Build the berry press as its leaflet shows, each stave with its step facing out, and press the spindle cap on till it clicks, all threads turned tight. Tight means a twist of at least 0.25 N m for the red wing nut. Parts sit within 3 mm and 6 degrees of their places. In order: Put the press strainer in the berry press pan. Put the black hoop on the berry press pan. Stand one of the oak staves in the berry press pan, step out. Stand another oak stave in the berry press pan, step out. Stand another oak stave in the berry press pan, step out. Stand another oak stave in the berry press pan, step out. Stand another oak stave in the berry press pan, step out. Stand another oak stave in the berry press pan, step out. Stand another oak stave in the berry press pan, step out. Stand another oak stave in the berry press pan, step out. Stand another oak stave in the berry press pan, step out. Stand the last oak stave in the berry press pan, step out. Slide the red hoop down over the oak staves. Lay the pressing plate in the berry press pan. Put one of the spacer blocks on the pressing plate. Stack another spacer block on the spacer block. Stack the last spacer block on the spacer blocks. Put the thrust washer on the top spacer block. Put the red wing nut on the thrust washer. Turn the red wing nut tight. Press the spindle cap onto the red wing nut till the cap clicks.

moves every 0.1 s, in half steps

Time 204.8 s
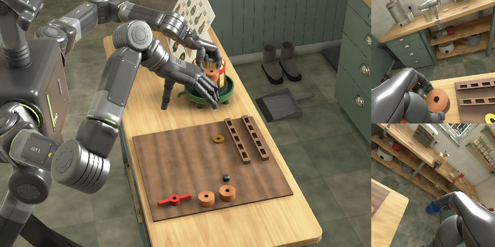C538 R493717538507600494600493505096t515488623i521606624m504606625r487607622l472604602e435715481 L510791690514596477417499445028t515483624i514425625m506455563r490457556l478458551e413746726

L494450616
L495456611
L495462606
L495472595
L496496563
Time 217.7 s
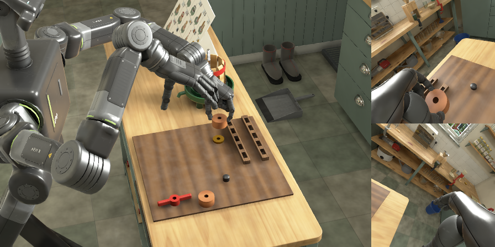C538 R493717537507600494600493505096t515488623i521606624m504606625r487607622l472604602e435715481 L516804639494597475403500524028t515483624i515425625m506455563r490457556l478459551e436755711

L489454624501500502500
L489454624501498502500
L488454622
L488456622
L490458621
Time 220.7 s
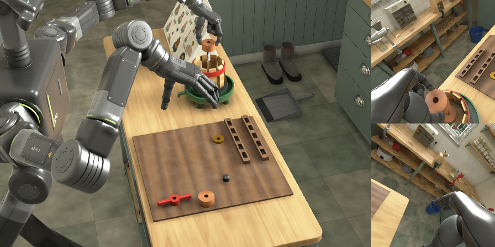C538 R493717538507600494600493505096t515488623i521606624m504606625r487607622l472604602e435715481 L510784722494597476402499520028t515483624i515425625m506455563r490457556l478459551e415745725

L496506498
L496508498
L496510498
L497508499
L497508499
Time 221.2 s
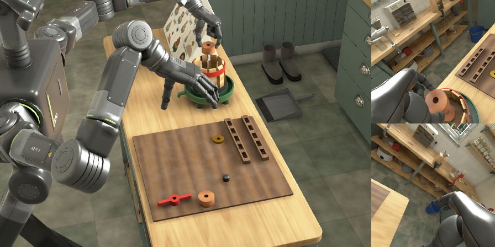C538 R493717538507600494600493505096t515488623i521606624m504606625r487607622l472604602e435715481 L510787722494597476402499520028t515483624i515425625m506455563r490457556l478459551e414745725

L499508498
L498510497
L498510497
L498510497
L497508499
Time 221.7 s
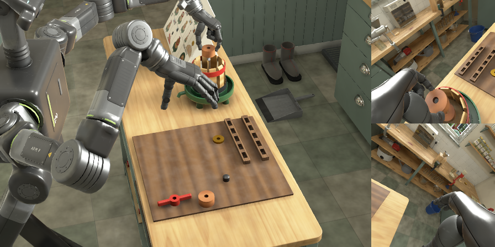C538 R493717538507600494600493505096t515488623i521606624m504606625r487607622l472604602e435715481 L510790722494597476402499520028t515483624i515425625m506455563r490457556l478459551e414746725

L497508499
L497508499
L498508497
L498508497
L498510497
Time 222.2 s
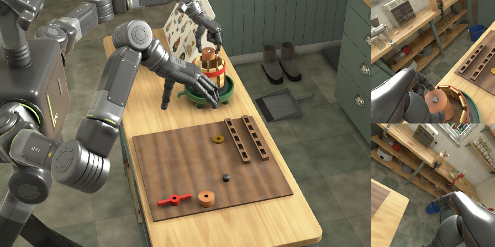C538 R493717538507600494600493505096t515488623i521606624m504606625r487607622l472604602e435715481 L510793722494597476402499520028t515483624i515425625m506455563r490457556l478459551e414747725

L498510497
L499510498
L499508498
L499508498
L496508498
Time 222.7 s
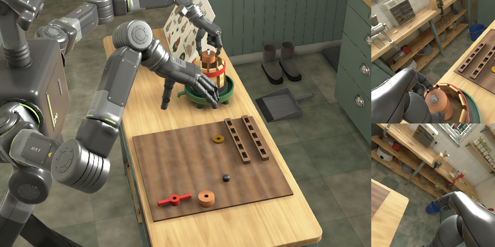C538 R493717538507600494600493505096t515488623i521606624m504606625r487607622l472604602e435715481 L510796722494597476402499520028t515483624i515425625m506455563r490457556l478459551e414748725

L496508498
L496508498
L499510498
L499510498
L499508498e497496499
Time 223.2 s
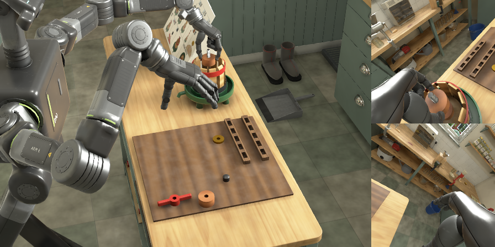C538 R493717538507600494600493505096t515488623i521606624m504606625r487607622l472604602e435715481 L510800722494597476402499520028t515483624i515425625m506455563r490457556l478459551e414749725

L497508499
L497508499
L496510498
L498508497
L498508497
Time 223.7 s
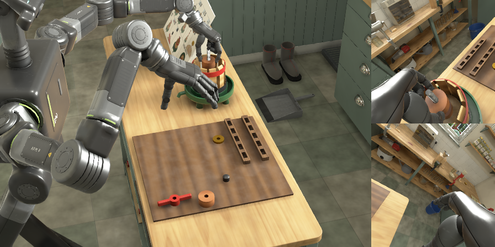C538 R493717538507600494600493505096t515488623i521606624m504606625r487607622l472604602e435715481 L510803722494597476402499520028t515483624i515425625m506455563r490457556l478459551e414749725

L499508498
L497508499
L497506499
hold
L498500497
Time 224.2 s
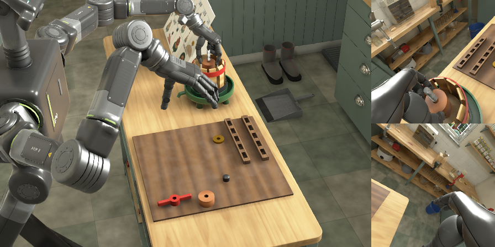C538 R493717538507600494600493505096t515488623i521606624m504606625r487607622l472604602e435715481 L510805722494597476402499520028t515483624i515425625m506455563r490457556l478459551e415750725

hold
hold
Lt502487498i501512498
Lt500495499i500505499
Lt500501500i500499500
hold
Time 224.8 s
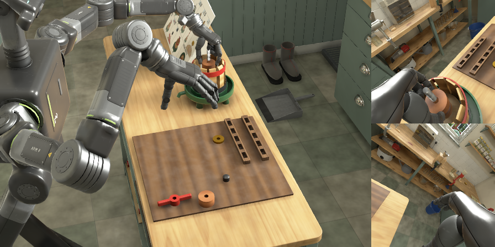C538 R493717538507600494600493505096t515488623i521606624m504606625r487607622l472604602e435715481 L510805722494597476402499520030t516484624i515424625m506455563r490457556l478459551e415750725

Lt500501500i501499500
Lt500502500i500498500
Lt500504500i500496500m500500501r500500501
Li500496500m500501505r500502503l500501504
Li500497500m500501506r500502506l500501503
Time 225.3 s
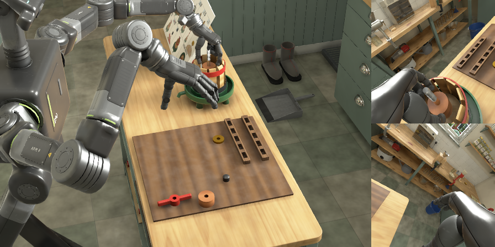C538 R493717538507600494600493505096t515488623i521606624m504606625r487607622l472604602e435715481 L510805722494597476402499520036t515488624i515420625m506455564r490458557l478459552e415750725

Lm500500506r500501504l501502506
L497494499m500500506l501501504
L499474498m500501505r500500502l501501504
L499448498l500500502
L496428490m500500502r500500502
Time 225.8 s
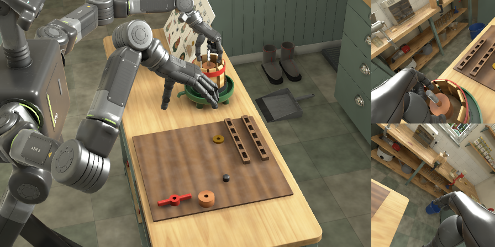C538 R493717538507600494600493505096t515488623i521606624m504606625r487607622l472604602e435715481 L510800722494597476402499520037t515489624i515418625m506457573r490459563l479461559e414748725

L495422480r500500502l500500501
L494446445499496498500r500500502
L493478408500492500500r500500502
L490508380500490500500
L490516368500488500500
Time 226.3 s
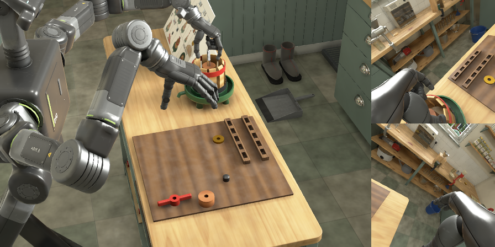C538 R492717538507600494600493505096t515488623i521606624m504606625r487607622l472604602e435715481 L509791706495597476401499516037t515489624i515418625m506456574r490459566l479461560e410745727

L489520364499488498500e500500500
L490522361500488500500e516502495
L491526363500490500500
L490530365500490500500
L490534365497490499500
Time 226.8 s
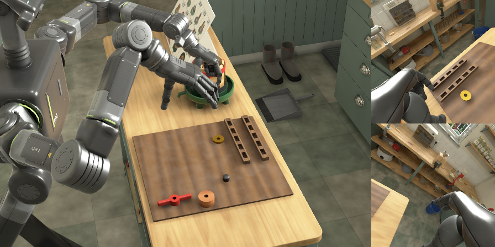C538 R492717538507600494600493505096t515488623i521606624m504606625r487607622l472604602e435715481 L507798672498597476400499506037t515489624i515418625m506456574r490459566l479461560e415748725

L491534367497488499500
L491538367500490500500
L493538369500490500500e576536449
L491540370500490500500
L493538369499490498500
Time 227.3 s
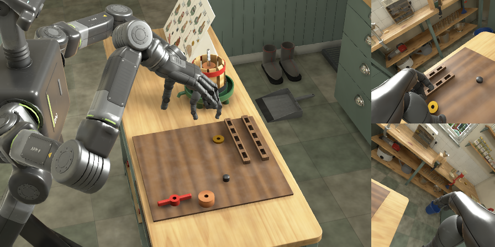C538 R493717538507600494600493505096t515488623i521606624m504606625r487607622l472604602e435715481 L505808639500597475400500497037t515489624i515418625m506456574r490459566l479461560e432757714

L491538374499490498500
L491536377500490500500
L492536379500490500500e565546404
L493534380500490500500e558540399
L493532385499488498500e550538394
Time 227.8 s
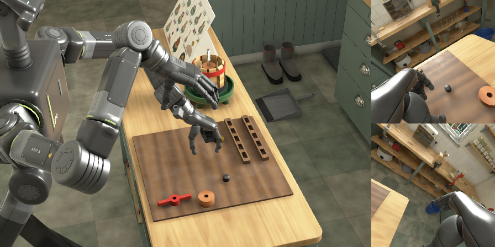C538 R493717537507600494600493505096t515488623i521606624m504606625r487607622l472604602e435715481 L504818607502597475401500489037t515489624i515418625m506456574r490459566l479461560e449769691

L492530388499486498500e541538391
L491530393500486500500e531538390
L492526399502488499500e523530392
L493528423502490499500e512524416
L495532454499494498500e503520447
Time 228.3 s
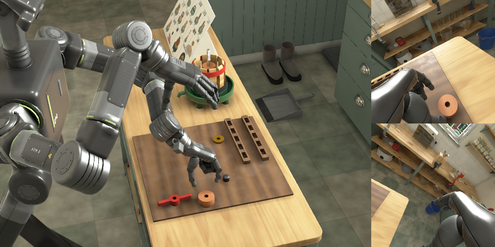C538 R493717537507600494600493505096t515488623i521606624m504606625r487607622l472604602e435715481 L502825583505597476402500479037t515489624i515418625m506456574r490459566l479461560e456777665

L497524480499496498500
hold
hold
hold
hold
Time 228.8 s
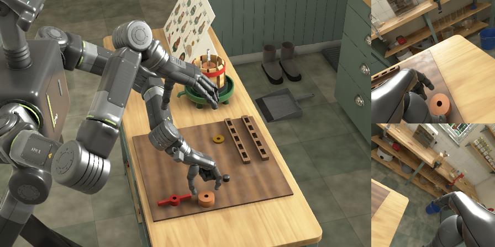C538 R492717537507600494600493505096t515488623i521606624m504606625r487607622l472604602e435715481 L502829579507597476403501476037t515489624i515418625m506456574r490459566l479461560e456779662

hold
hold
L498498504
hold
hold
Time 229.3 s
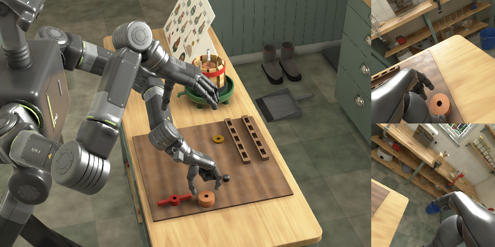C538 R493717537507600494600493505096t515488623i521606624m504606625r487607622l472604602e435715481 L502829579507597476403501476037t515489624i515418625m506456574r490459566l479461560e456779662

L499498503
hold
hold
L499514503t500495500i500505500
L499530503498500501500
L497538502t500495500i500505500
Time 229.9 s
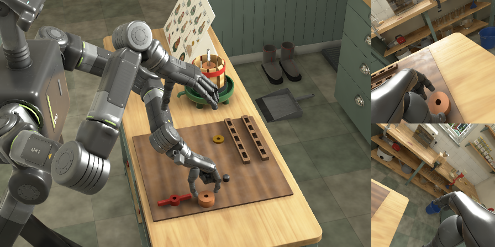C538 R493717537507600494600493505096t515488623i521606624m504606625r487607622l472604602e435715481 L502833579506597475403500476031t516485624i515423625m506456574r490459566l479461560e455781662

L498532501t499496500i499505500
L498518501t499496500i499501500
Lt500497500i500503500
Lt501492499i502509499m500500497r500500498l500500498
L499494503t501486498i502515498r500500497l501500497
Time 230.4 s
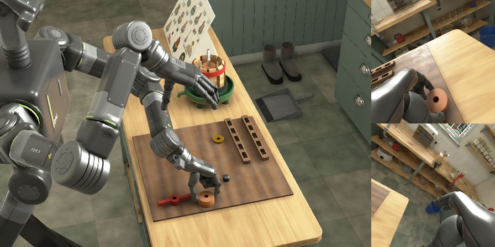C538 R492717537507600494600493505096t515488623i521606624m504606625r487607622l472604602e435715481 L502837579506597475403500476029t515484624i515424625m506456573r490459565l478461559e454783662

L499478503m500500497
L498458501t501485497i501515497m500500497r500500497l501499497
L498448501m500500497r500500497e514476503
L498452501m500500497l500500498e514476503
L499468503m500500497r500500497l500500498
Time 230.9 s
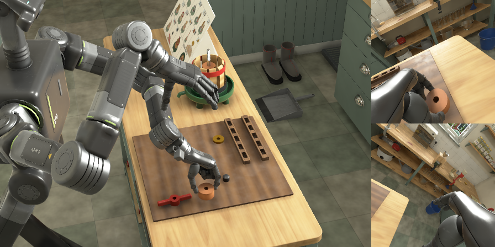C538 R492717537507600494600493505096t515488623i521606624m504606625r487607622l472604602e435715481 L502827579506597475403500476028t515483624i515425625m506456568r490460560l479460555e456779662

hold
Lm500500497r500499497l500499498
hold
Lm500500497l500499498
L499488514m500499498r499499499
L501474537
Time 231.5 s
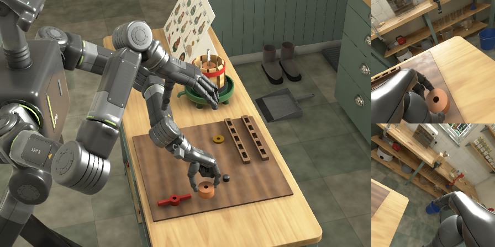C538 R493717537507600494600493505096t515488623i521606624m504606625r487607622l472604602e435715481 L502826579506597475403500476028t515483624i515425625m507456563r490458557l478459552e456778663

L504460568
L506456597500498500500r500499499l500499499e487472586
L506456618e478464602
L508454629500498500500e466460610
L506456630498498501500e457460606
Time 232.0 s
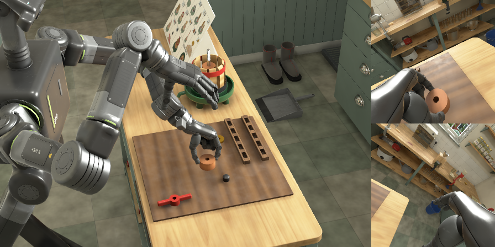C538 R493717537507600494600493505096t515488623i521606624m504606625r487607622l472604602e435715481 L504816603507597475403500475029t515483624i515425625m506455563r490457556l478458550e452771685

L506454630e449458604
L505456628500498500500e442458596
L506454630e436454591
L506456632e431452582
L505458631500498500500e426454575
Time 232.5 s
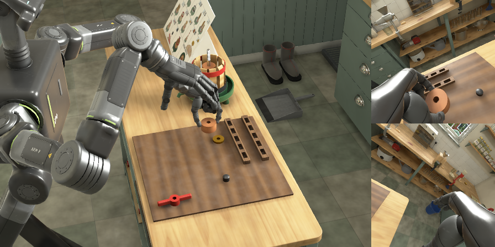C538 R493717537507600494600493505096t515488623i521606624m504606625r487607622l472604602e435715481 L506805636507597475404500474029t515483624i515425625m506455563r490457556l478458550e436760710

L505456628
L505456631
L503458627501498502500
L503458627
L505458623
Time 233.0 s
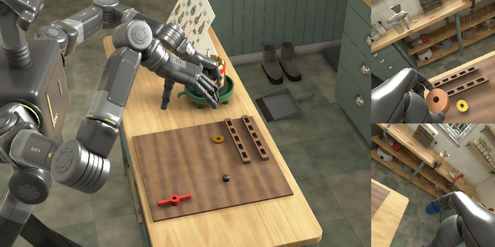C538 R493717538507600494600493505096t515488623i521606624m504606625r487607622l472604602e435715481 L508795669507597475404500472029t515483624i515425625m506455563r490457556l478458550e418750723

L504458622500498500500
L502460618
L501462617
L501462617502498499500
L502464614
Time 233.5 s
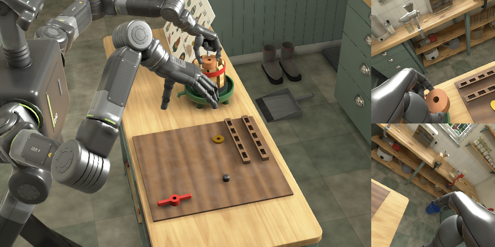C538 R492717538507600494600493505096t515488623i521606624m504606625r487607622l472604602e435715481 L509786700507597475404500471029t515483624i515425625m506455563r490457556l478458550e407744728

L499468606500498500500
L499472599500496500500
L499486578
L498510546
L498518520
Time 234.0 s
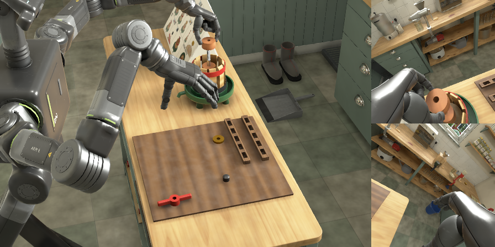C538 R492717538507600494600493505096t515488623i521606624m504606625r487607622l472604602e435715481 L510781721508597475405499469029t515483624i515425625m506455563r490457556l478458550e404743728

L497512507
hold
hold
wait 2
L498496497
L499496494
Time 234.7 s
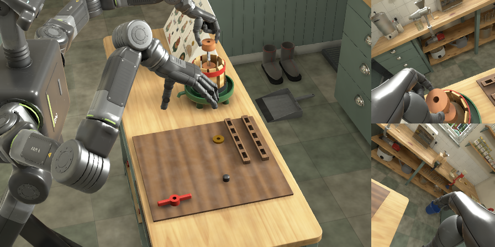C538 R492717538507600494600493505096t515488623i521606624m504606625r487607622l472604602e435715481 L510784723508597475405500469029t515483624i515425625m506455563r490457556l478458550e404743729

hold
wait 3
L498498497
L497500495499500498500
L497504495
L496508498
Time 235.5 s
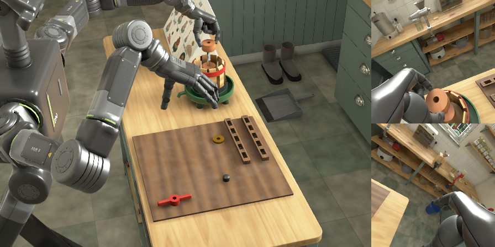C538 R493717538507600494600493505096t515488623i521606624m504606625r487607622l472604602e435715481 L510784722508596475405500469029t515483624i515425625m506455563r490457556l478458550e404743729

L497510499
L497510499
L497510499
L499510498
L499508498
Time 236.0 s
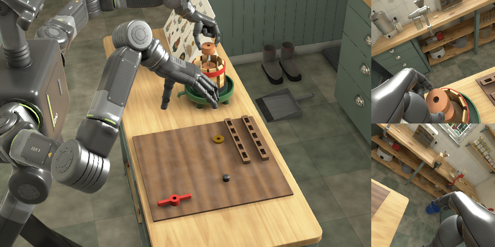C538 R492717538507600494600493505096t515488623i521606624m504606625r487607622l472604602e435715481 L509788722508596475405500469029t515483624i515425625m506455563r490457556l478458550e403744729

L498508497
L498508497
L498510497
L499510498
L497510499
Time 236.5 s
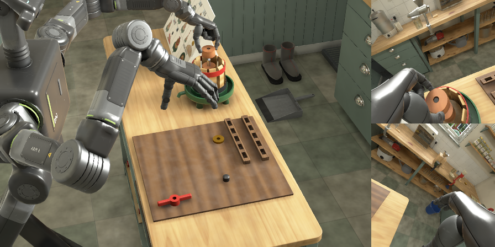C538 R492717538507600494600493505096t515488623i521606624m504606625r487607622l472604602e435715481 L510791722508596475405500469029t515483624i515425625m506455563r490457556l478458550e404744729

L497508499
L499508498
L498508497
L498510497
L496510498
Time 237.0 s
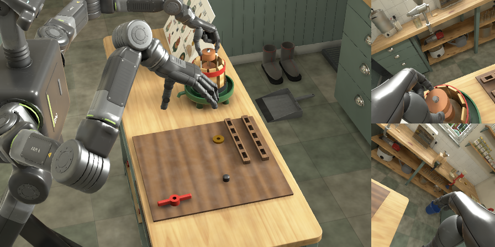C538 R492717538507600494600493505096t515488623i521606624m504606625r487607622l472604602e435715481 L510794722508596475405500469029t515483624i515425625m506455563r490457556l478458550e403745729

L499508498
L499508498t500485498
L499508498
L496510498
L498510497
